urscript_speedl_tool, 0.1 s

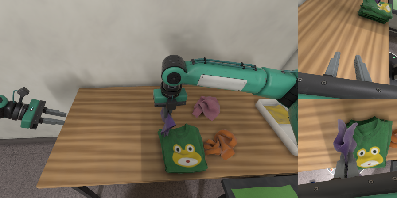R 74 451 353, 0 100 -1, 100 0 8, 4. L -368 491 359, 80 57 19, 23 -1 -97, 32. Base. Head -3 46. Camera 1432, 0 72 70, 100 0 0

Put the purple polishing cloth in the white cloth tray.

speedl(in_tool([0.022, 0.221, -0.003, 0.00, 0.00, 0.00]), a=5) # right
rq_move(255) # right
speedl(in_tool([0.000, 0.000, 0.000, 0.00, 0.00, 0.00]), a=5) # left
rq_move(181) # left
set_base([0.000, 0.000, 0.00])
set_head([0.00, 0.00])
